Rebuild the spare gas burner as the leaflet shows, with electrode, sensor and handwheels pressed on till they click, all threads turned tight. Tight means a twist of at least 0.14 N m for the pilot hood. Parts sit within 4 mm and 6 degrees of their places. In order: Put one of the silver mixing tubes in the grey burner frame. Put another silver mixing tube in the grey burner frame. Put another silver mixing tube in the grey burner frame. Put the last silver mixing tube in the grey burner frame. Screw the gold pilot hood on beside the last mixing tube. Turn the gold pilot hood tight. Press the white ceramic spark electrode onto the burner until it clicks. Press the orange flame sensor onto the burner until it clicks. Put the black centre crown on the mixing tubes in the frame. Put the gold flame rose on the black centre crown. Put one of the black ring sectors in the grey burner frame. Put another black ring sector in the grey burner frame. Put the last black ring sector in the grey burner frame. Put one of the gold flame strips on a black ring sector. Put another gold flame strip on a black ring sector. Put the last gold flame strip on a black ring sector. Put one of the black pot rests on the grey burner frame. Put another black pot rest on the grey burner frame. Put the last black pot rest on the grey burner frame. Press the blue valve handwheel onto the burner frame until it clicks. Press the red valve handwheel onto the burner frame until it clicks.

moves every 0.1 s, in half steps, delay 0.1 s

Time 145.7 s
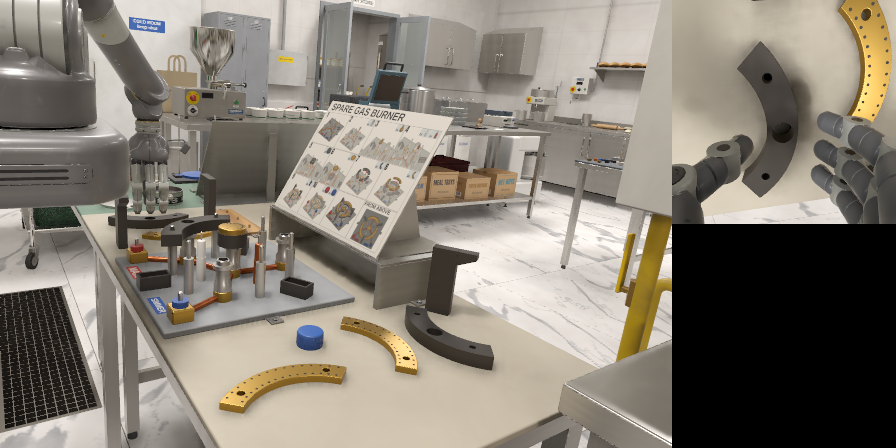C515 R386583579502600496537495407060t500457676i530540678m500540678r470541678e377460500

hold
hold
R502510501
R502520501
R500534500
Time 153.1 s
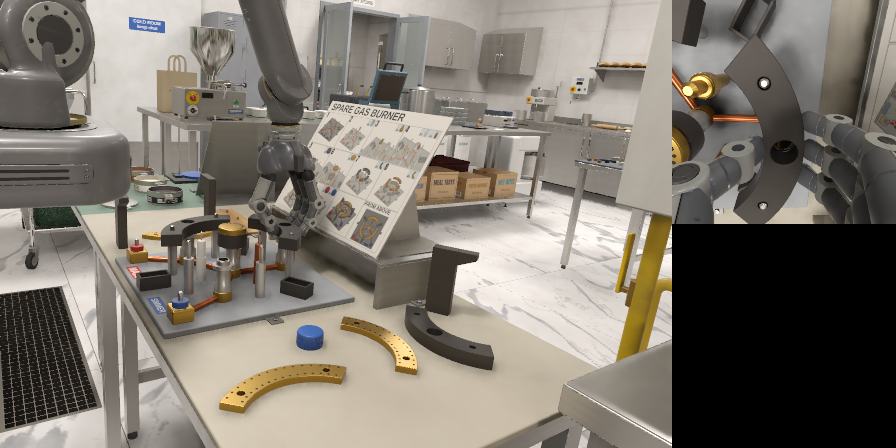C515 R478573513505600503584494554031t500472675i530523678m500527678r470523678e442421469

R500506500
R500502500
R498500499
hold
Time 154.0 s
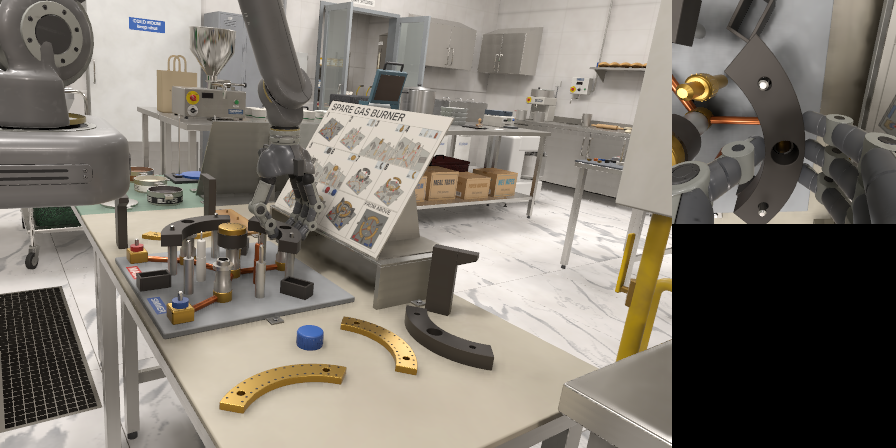C515 R479574513505600503584494554034t500471675i530525678m500528679r470524678e443421469

R498504499t500497500i500504500m500503500r500504500
R499496497t500492500i500510500m500508500r500510500
R501482498t500489501i500514500m500511500r500514500
R502466497i500511500m500508500r500511500
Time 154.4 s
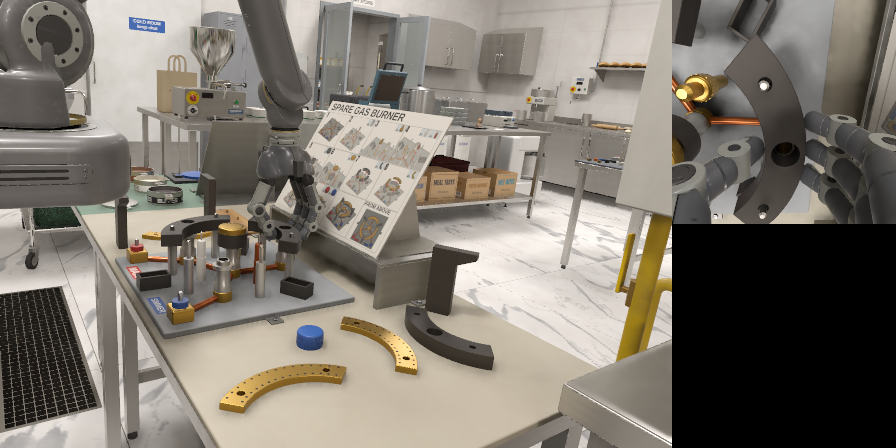C515 R479573513505600503584494554048t500464676i530534678m500535679r470534678e442421469

R508450484t500495500i500506500m500504499
R516442465t500498500
R528464437499496502500
R541494417499494502500
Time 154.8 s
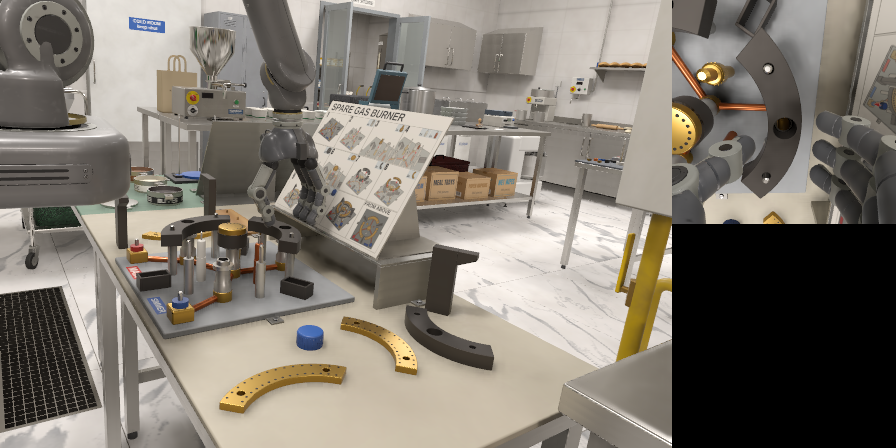C515 R481563508505600504584494554057t500459676i530539678m500539678r470540678e441414459

R546512411499494502500
R544516409497492501500
R547516412498492499500
R551518417500492500500
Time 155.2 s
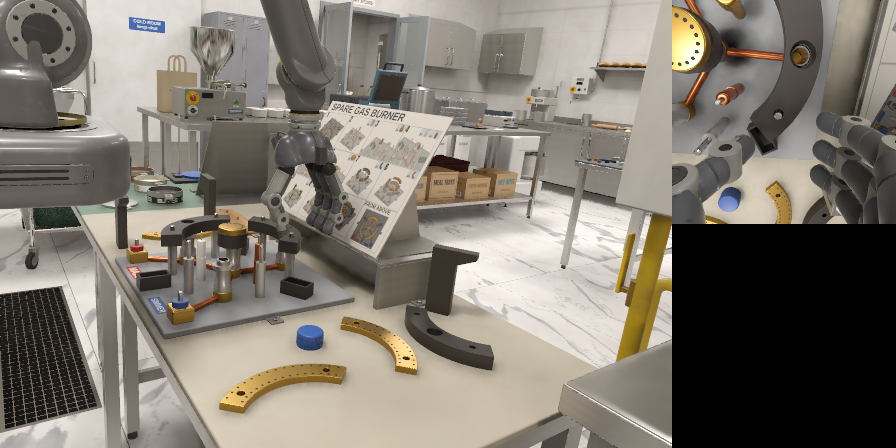C515 R491565488504600503581495559057t500459676i530539678m500539678r470540678e449413450

R556518420499492502500
R563518421499494502500
R568518427500494500500
R574518433498492499500
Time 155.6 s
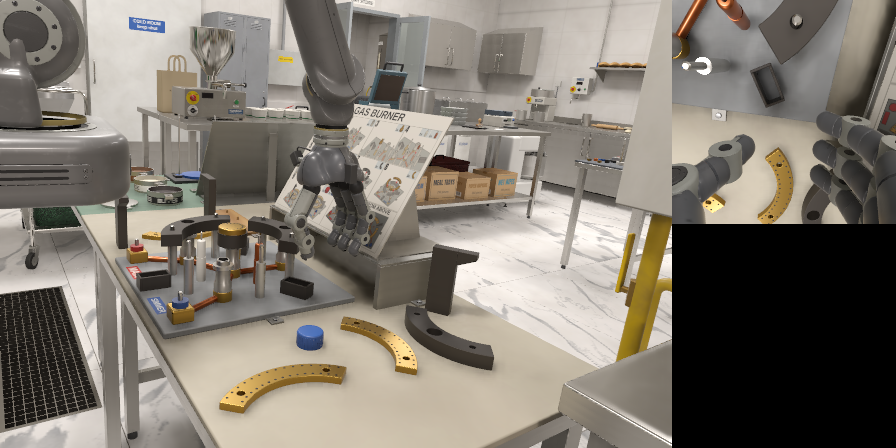C515 R506570468503600503577496564057t500459676i530539678m500539678r470540678e460416441

R578518438497492501500
R580518442499494502500
R584518447500494500500
R586518451500492500500
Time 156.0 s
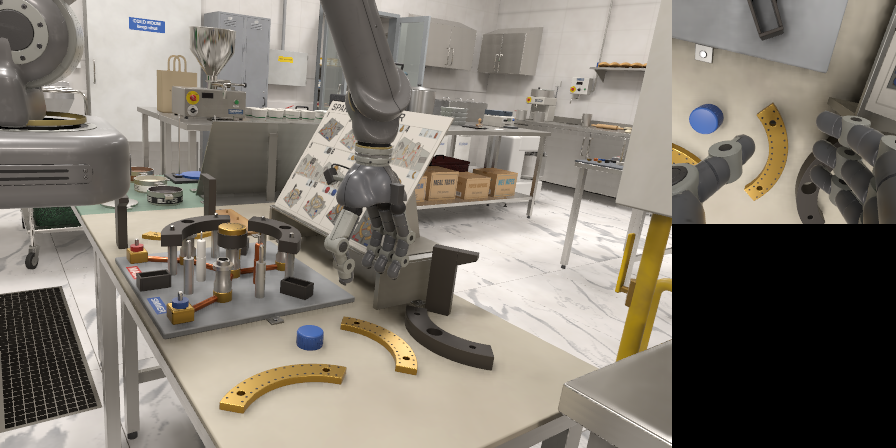C515 R522574456502600502573497568057t500459676i530539678m500539678r470540678e472423433

R587518454498492499500
R589518455498494499500
R583518456501494498500
R574520459501496498500
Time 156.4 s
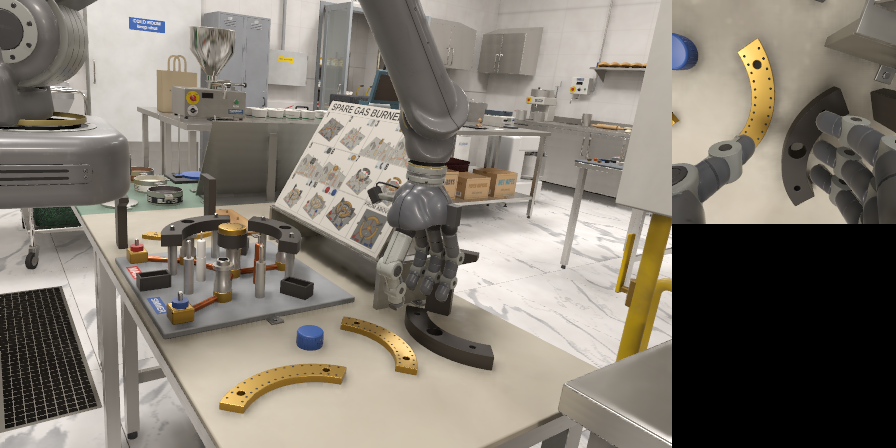C515 R543578444501600502569498573057t500459676i530539678m500539678r470540678e483432426

R553522473
R531522485
R513514494
hold
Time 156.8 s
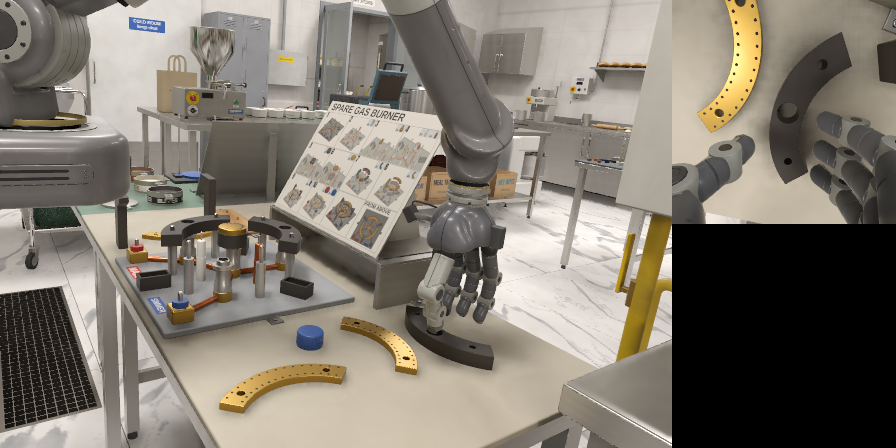C515 R551583440501600502568498573057t500459676i530539678m500539678r470540678e488439424

hold
hold
hold
hold
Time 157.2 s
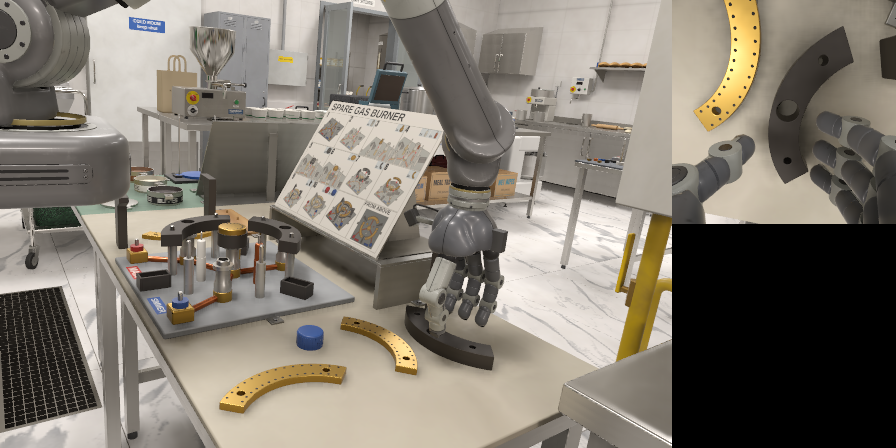C515 R551583440502600502568497573057t500459676i530539678m500539678r470540678e487439424

R500510500
R500522500
R500536500
R500544500500498500500
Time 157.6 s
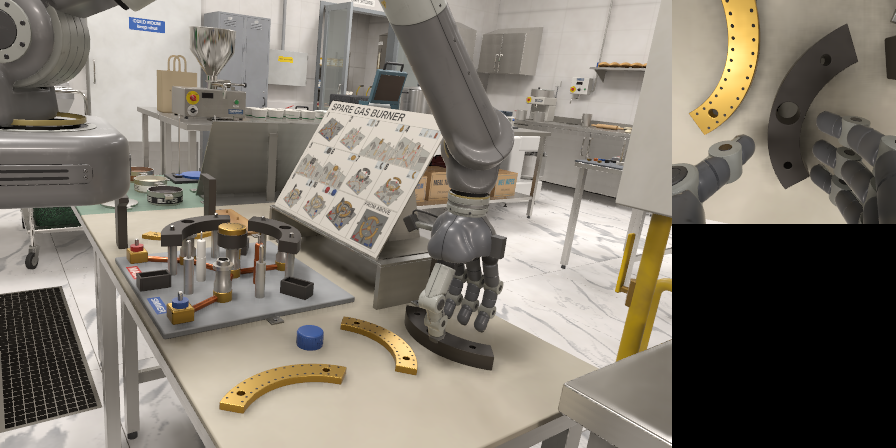C515 R552587440502600502568497573057t500459676i530539678m500539678r470540678e489442424

R499538502
R499526502
R500512500
hold
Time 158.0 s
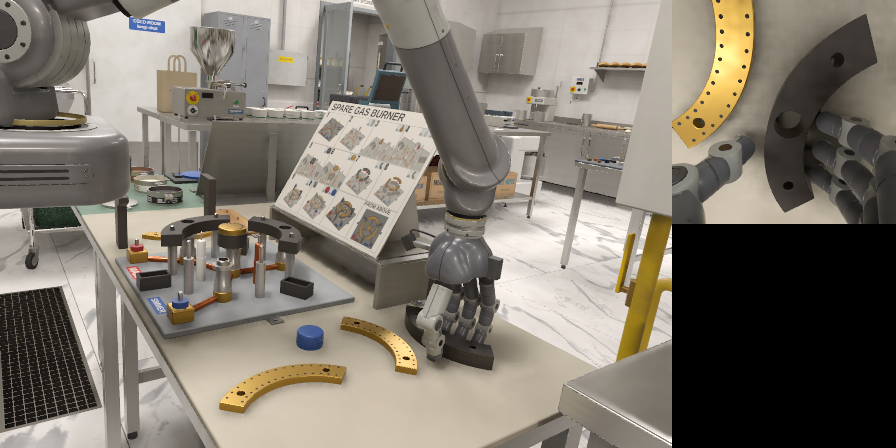C515 R551594440501600502568497574057t500459676i530539678m500539678r470540678e492446425

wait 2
Rt500509500i500491500m500492500r500491500
Rt500512500i500488500m500488500r500487500
Rt500512500i500488500m500488500r500487500
Rt500503500i500498500m500498500r500499499
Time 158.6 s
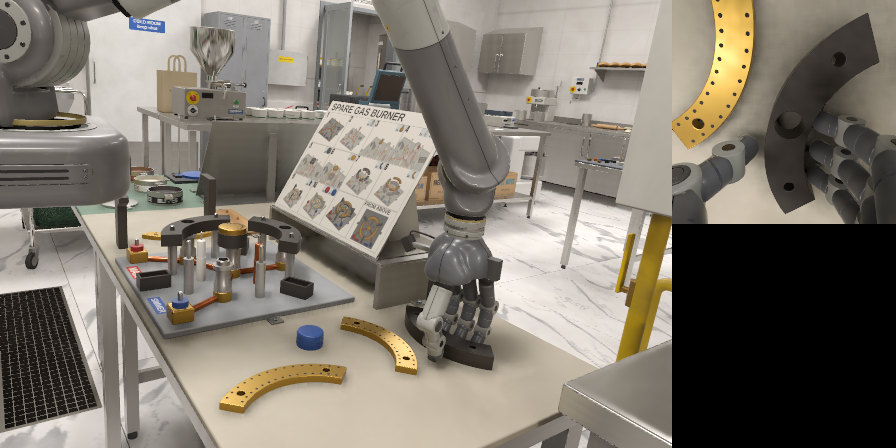C515 R552594440502600502568497574041t500467676i530532679m500531678r470532679e492446425

Rt500506497i500497498m500500499r500497498
Rt500518493i500491496m500495497r500491496
Rt500528488i500483495m500487496r500483495
Rt500527489i500483495
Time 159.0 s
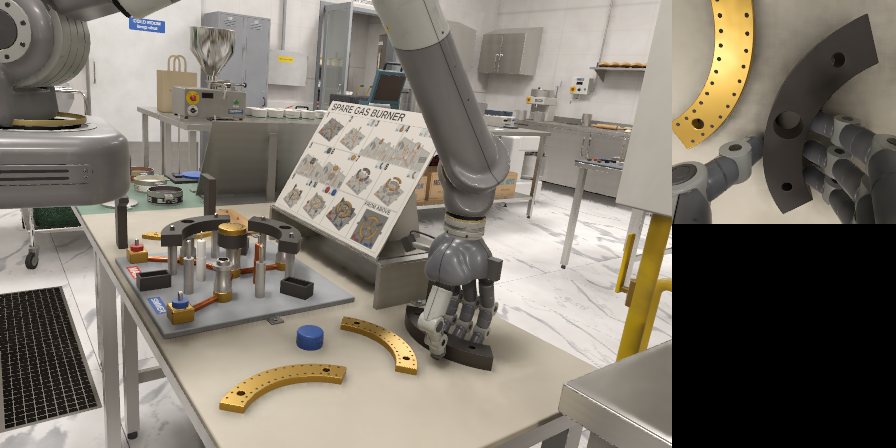C515 R551594440502600502568497574034t500471675i530531678m500527676r470531678e492446425

Rt500528489i500481495m500488497r500481495
R500498500i500481495m500488497
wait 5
R500496500
hold
hold
R504496498
R508496498
R515496495
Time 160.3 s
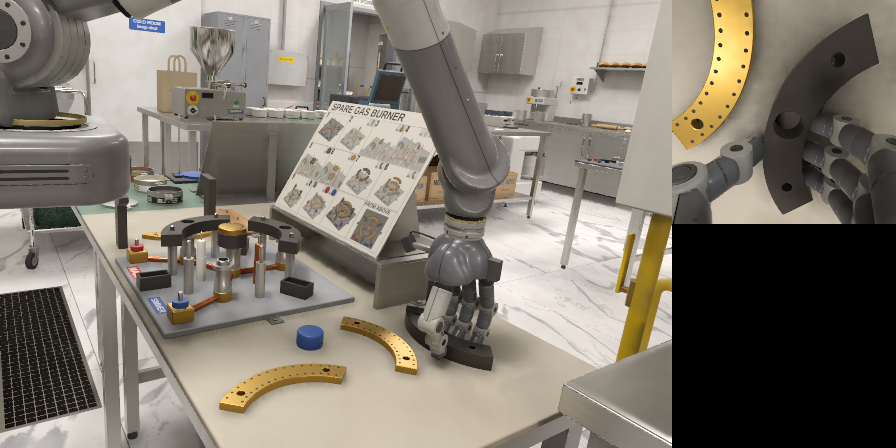C515 R552594440502600502568497574032t500471675i530530678m500526677r470530678e492446424

R518496495
R515498495
R511498498
R504496498
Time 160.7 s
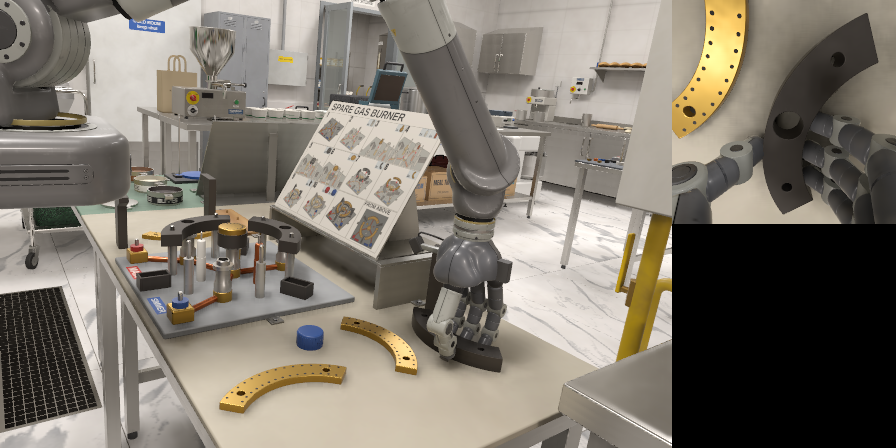C515 R555594439502600502567497574032t500471675i530530678m500526677r470530678e493448424

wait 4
R500496500
hold
hold
Rt500515495i500491498m500494498r500491498
Rt500501500i500499500m500499500r500499500
Rt500499500i500501500m500502500r500501500
R500494500t500498500i500503500m500503500r500503500
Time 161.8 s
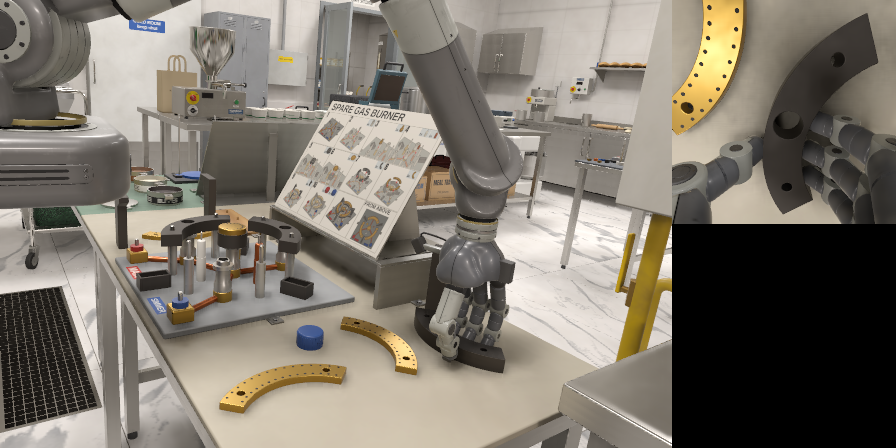C515 R556594439502600502568497574034t500469675i530531678m500527677r470531678e493448424

R498480499t500497500i500504500m500504500r500504500
R498468499500504500500t500492500i500508500m500509501r500508500
R499466502500518500500t500490500m500510501
R498470503500532500500m500509501
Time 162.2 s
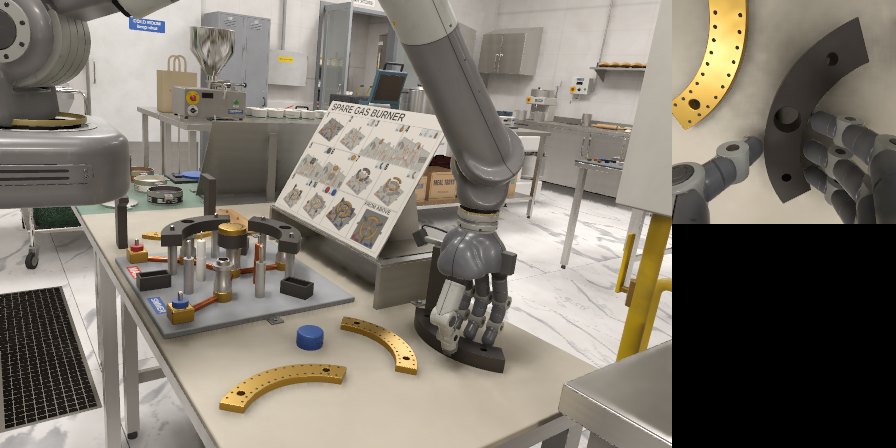C515 R556589439502600502570497571045t500464675i530537678m500533677r470537678e491444424

R496480502499546502500
R496490502499556502500t500497501i500501500m500503500
R499496502500558500500
R499496502500558500500
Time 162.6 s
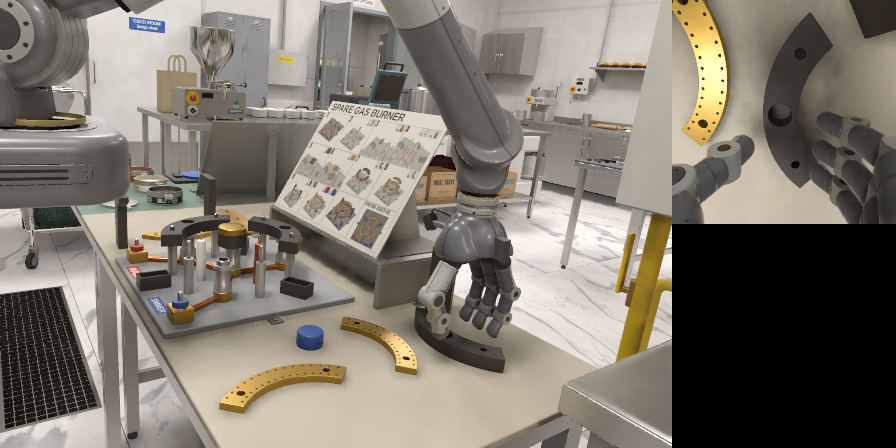C515 R555585439503600501594497535059t500457676i530540678m500540678r470540678e488442430

R497496501500558500500
R498496503498558499500
R498496503498558499500
R498496503500558500500
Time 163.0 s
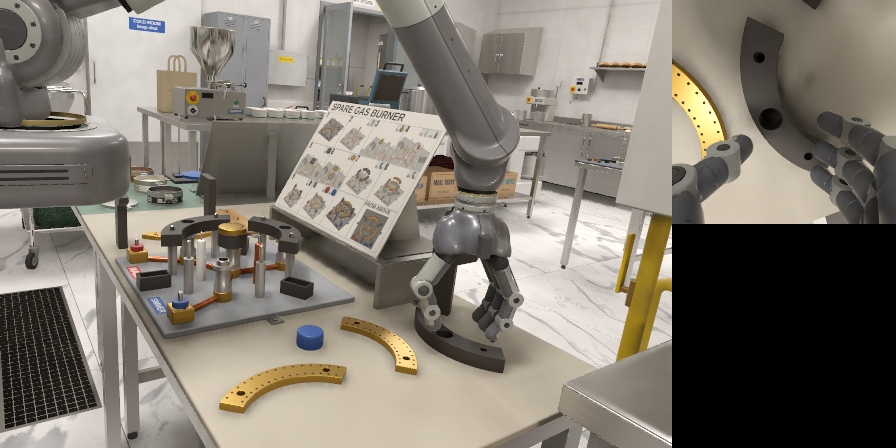C515 R555584440503600500600497496060t500457676i530540678m500540678r470540678e487441437

R496496502500558500500
R498496503500556500500
R498496503500556500500
R498496503498558499500
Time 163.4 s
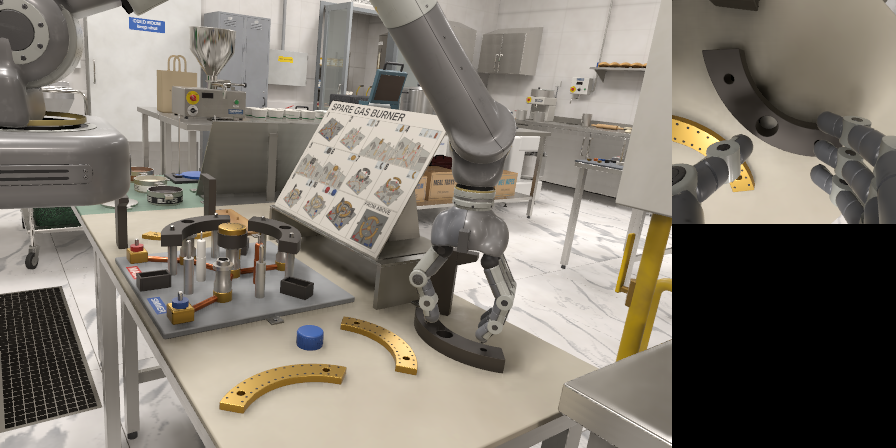C515 R554583441502600498585497447060t500457676i530540678m500540678r470540678e485442443

R496496502498558499500
R496498502500558500500
R498498503500558500500
R498496503500558500500
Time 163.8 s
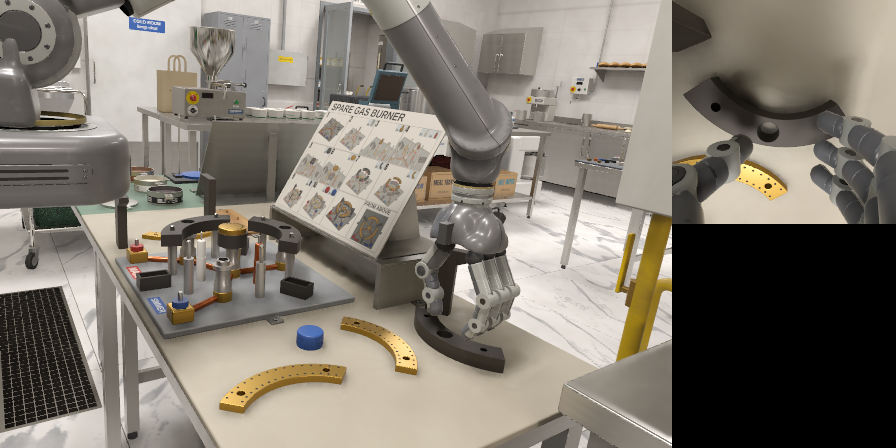C515 R554582441502600497557497418060t500457676i530540678m500540678r470540678e483443450

R497496505498556499500
R498498503498556499500
R498498503500558500500
R496498502500558500500
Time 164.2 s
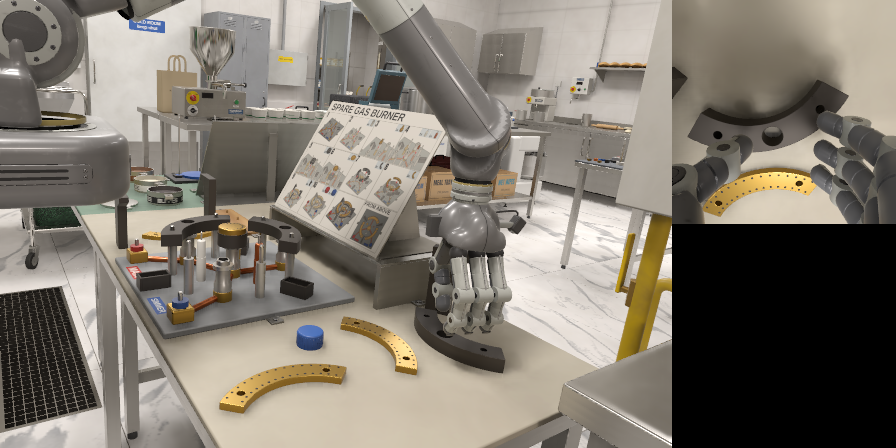C515 R553582442500600496509496401060t500457676i530540678m500540678r470540678e481446456

R496496502500558500500
R498496503500558500500
R499498502497558501500
R498498503499556502500
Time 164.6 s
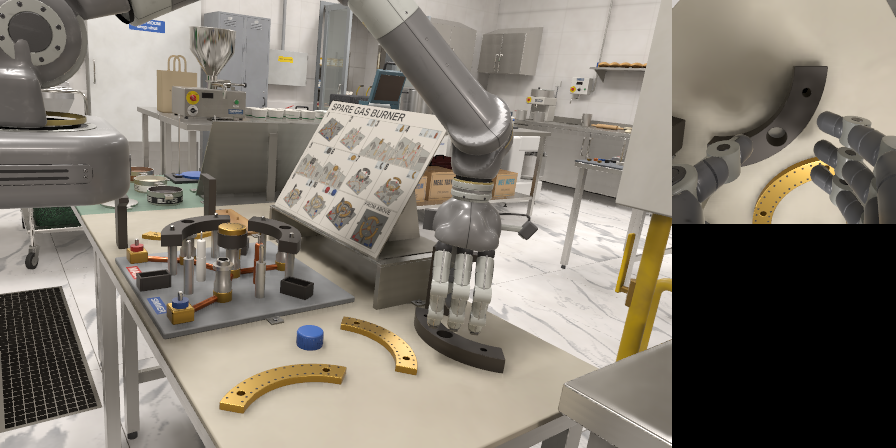C515 R552581442499600496469496405060t500457676i530540678m500540678r470540678e479449462

R497498505500556500500
R496498502500558500500
R496500502500556500500
R498502503500550500500
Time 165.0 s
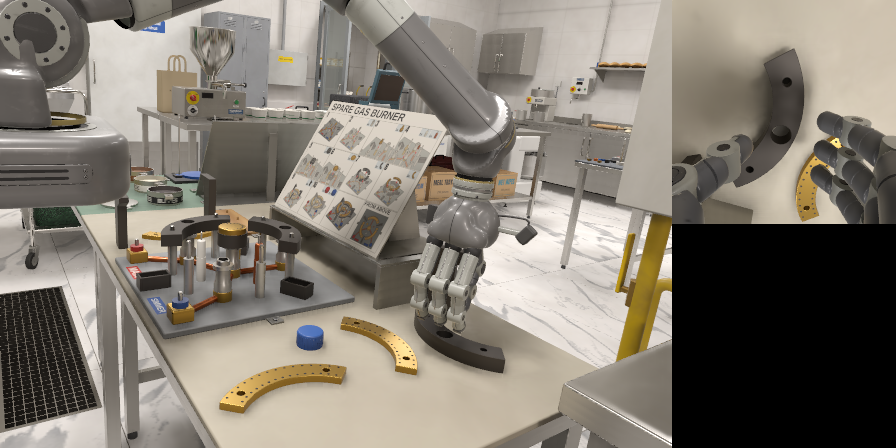C515 R552581443497600497431496428060t500457676i530540678m500540678r470540678e478452467

R497506505500534500500
R495510504498518499500
R496508502500508500500
hold
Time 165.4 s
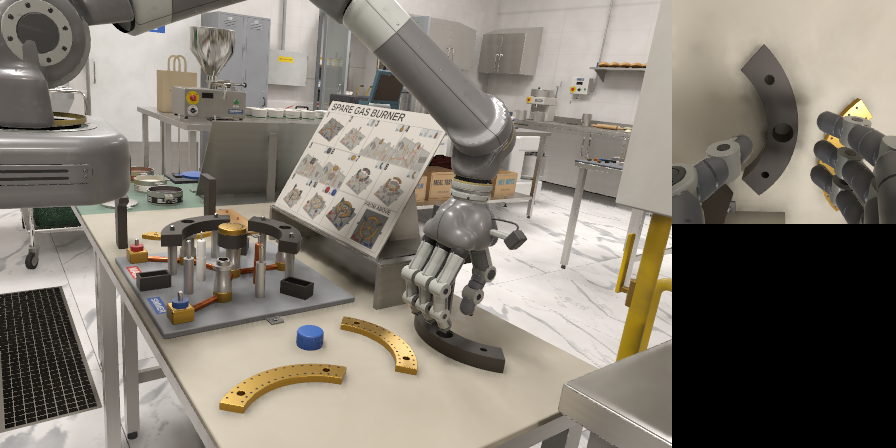C515 R551582444496600498416496446060t500457676i530540678m500540678r470540678e477454469

R501500498500500500500
hold
R499502502
R499510502
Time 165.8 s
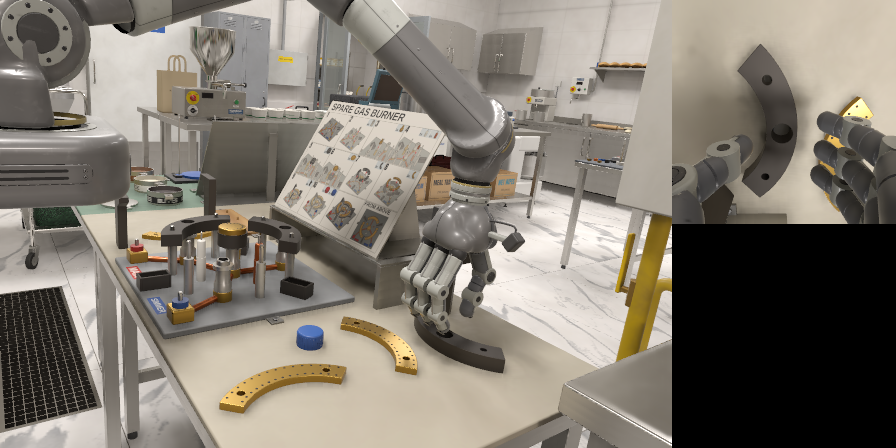C515 R551582444496600498416496446060t500457676i530540678m500540678r470540678e477455469

R500520500
R500534500
R498542499
R499536497
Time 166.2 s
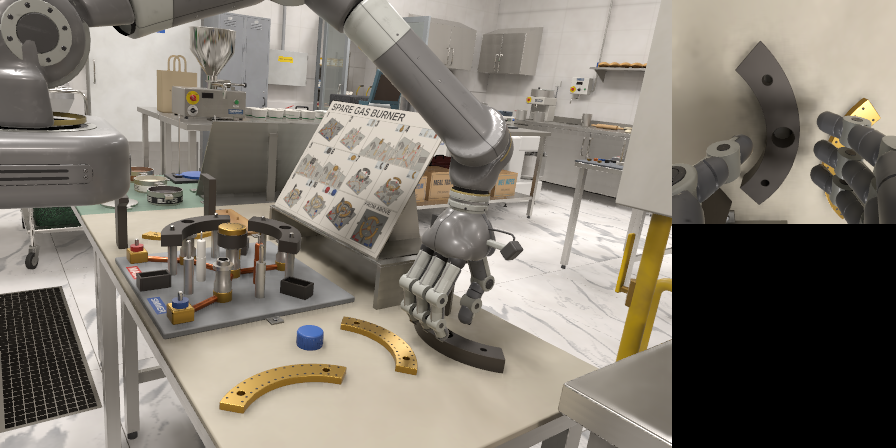C515 R551588444496600498416495446060t500457676i530540678m500540678r470540678e479459470

R501524498
R500512500
R499504502
hold
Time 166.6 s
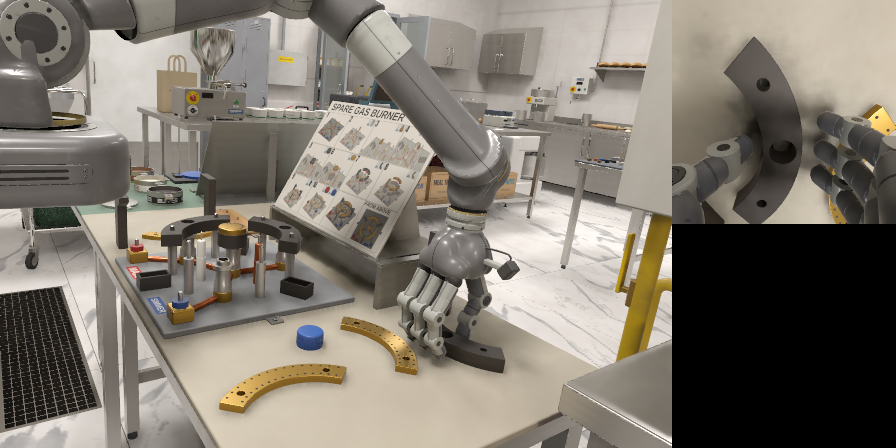C515 R551593444496600498416496446060t500457676i530540678m500540678r470540678e481461469

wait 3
R500500500
R502502501
hold
hold
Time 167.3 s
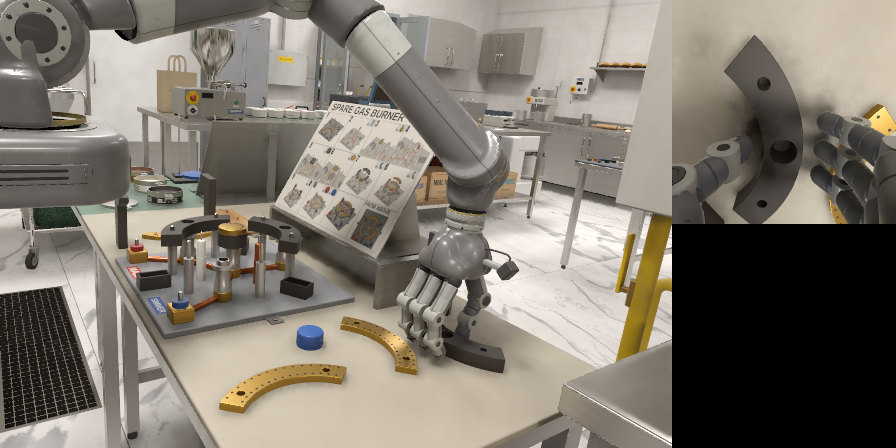C515 R551593444496600498416496446060t500457676i530540678m500540678r470540678e481462469

hold
Rt500509500i500491500m500492500r500492500
Rt500512500i500488500m500488500r500488500
Rt500512500i500488500m500488500r500488500
Rt500513500i500488500m500488500r500488500
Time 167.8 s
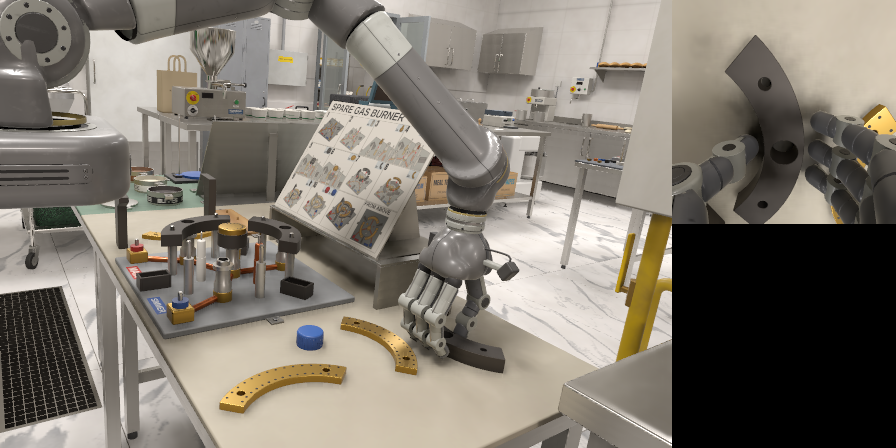C515 R551593444496600498416496446041t500466676i530530678m500530678r470530678e481462469

Rt500504499i500498500m500499500r500498500
Rt500512496i500494498m500495498r500495498
Rt500523490i500490496m500488496r500490496
R498502499t500531487i500485495m500483495r500485495
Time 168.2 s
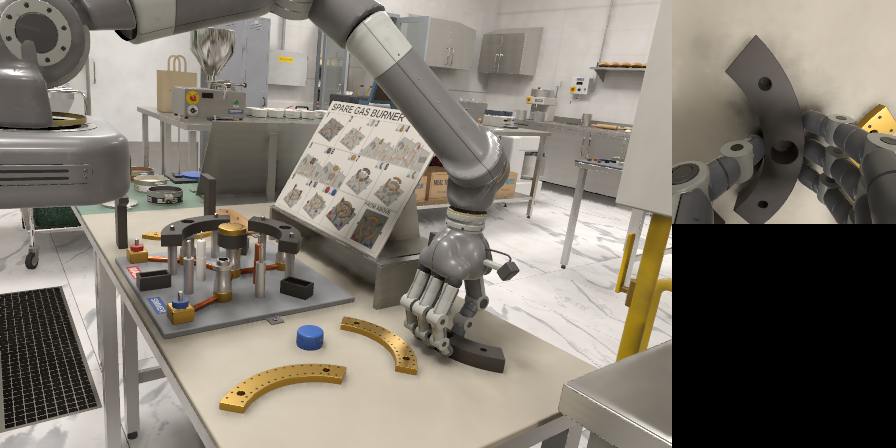C515 R551593444496600498416496446033t500472675i530525677m500528678r470525677e481462469

R498500499t500529487m500483495r500487496
Rt500530488i500485496m500482495r500486496
R498490499
R498474499
R486452500500498500500t500530487i500485495
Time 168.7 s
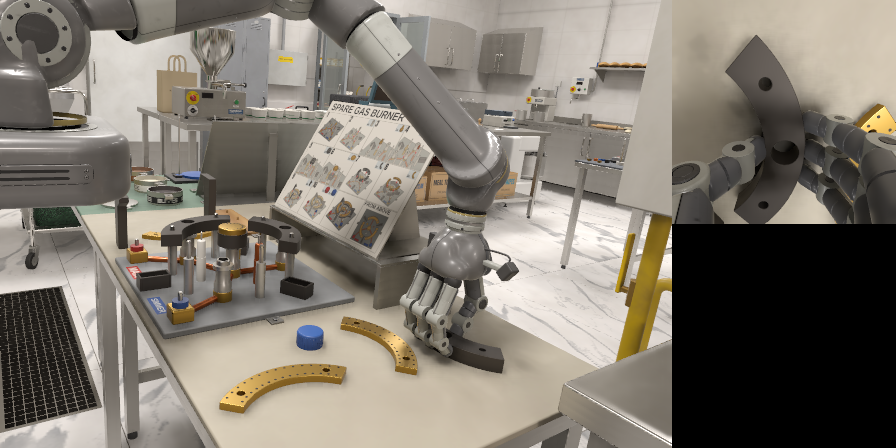C515 R550591444496600497416495446032t500472675i530524678m500527678r470524677e480461470

R463434502500494500500
R434432503501486498500
R412446503501474498500
R400462504500468500500
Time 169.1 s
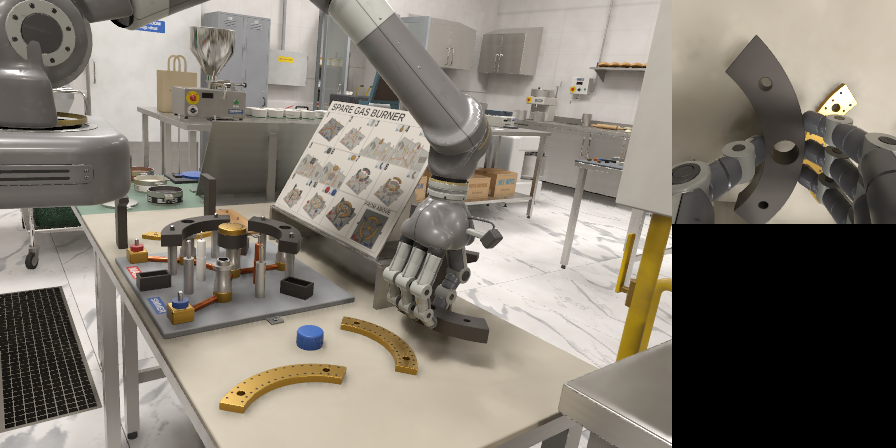C515 R537580445497600498423496436032t500472675i530524678m500527678r470524677e470444471

R397470505499466502500
R397470505499466502500
R396470507499466502500
R396472509500466500500
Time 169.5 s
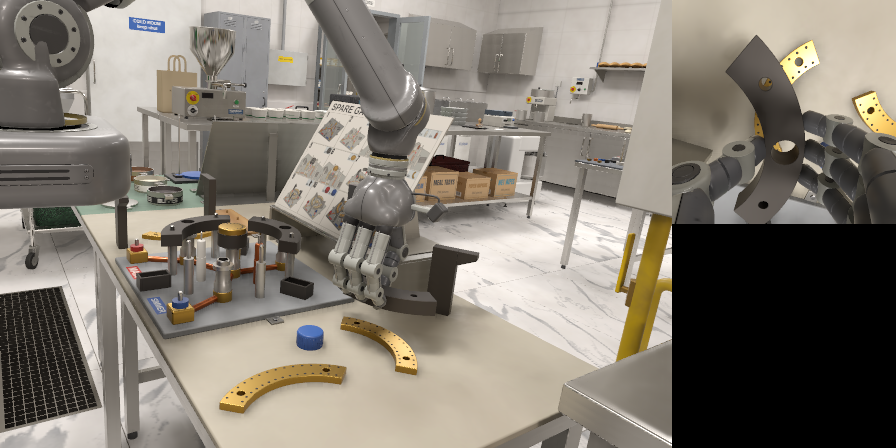C515 R514574446498600496442496419032t500472675i530524678m500527678r470524677e456429469

R399472513502464501500
R398470518501464503500
R399472523499466502500
R401472529499466502500
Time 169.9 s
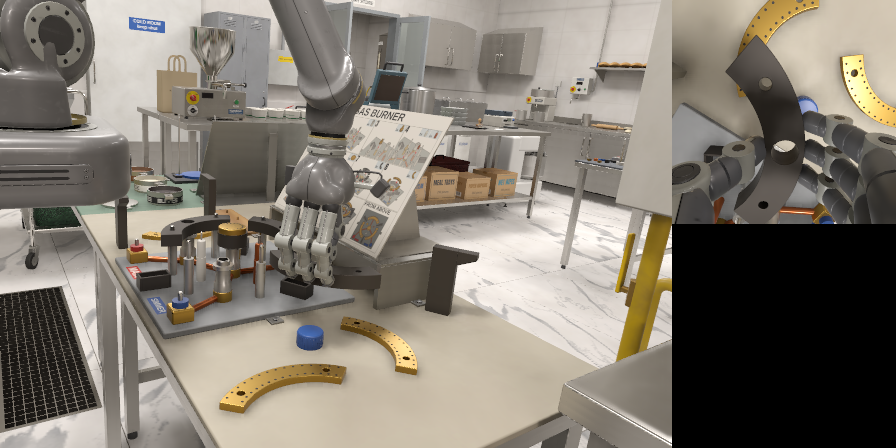C515 R491569450499600496467496406032t500472675i530524678m500527678r470524677e440416463

R403472535501466503500
R406472542502466501500
R411472550502466501500
R415474555499470502500
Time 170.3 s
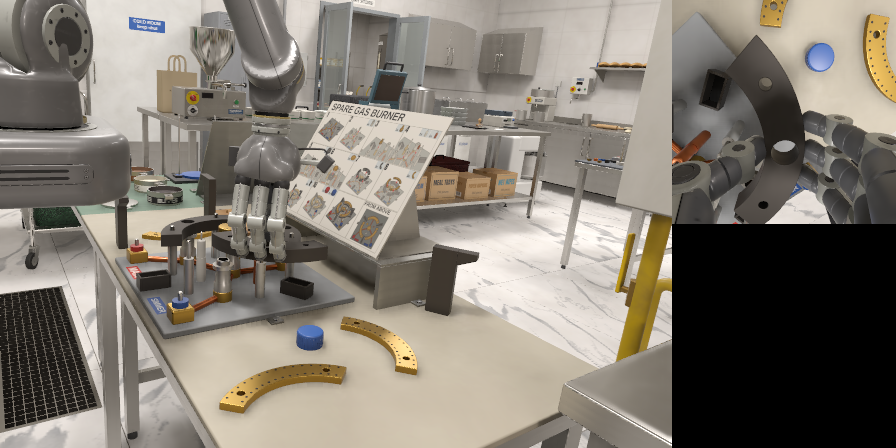C515 R468563461500600496496496400032t500472675i530524678m500527678r470524677e423407457

R420478553499478502500
R437490543502486501500
R462506526
R485512509
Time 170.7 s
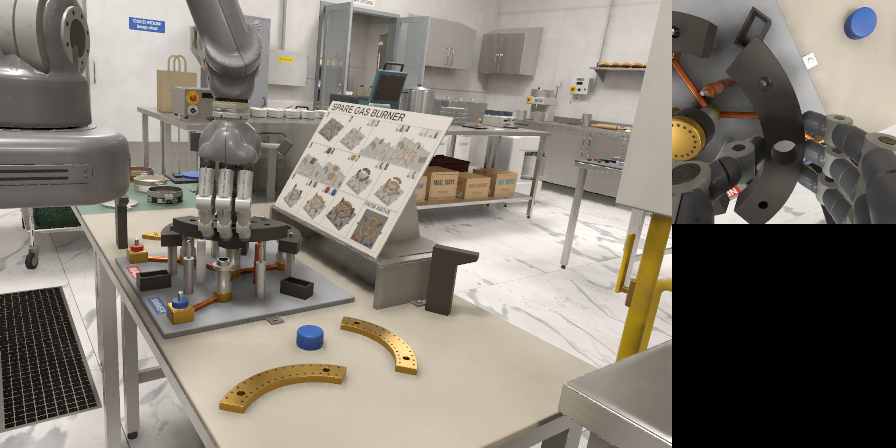C515 R456563469501600495505495400032t500472675i530524678m500527678r470524677e413406457

R496504502
hold
R500494500502500501500
hold
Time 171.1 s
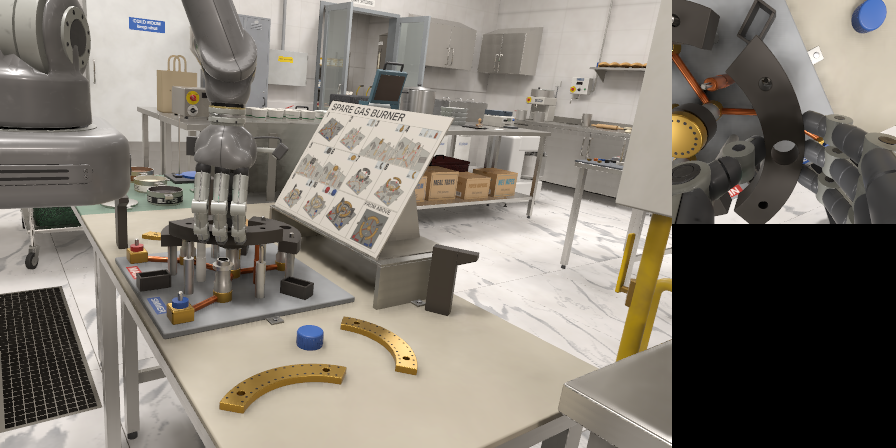C515 R456563469500600495505495400032t500472675i530524678m500527678r470524677e414406457

R500498500
R500500500
R500502500
R500504500
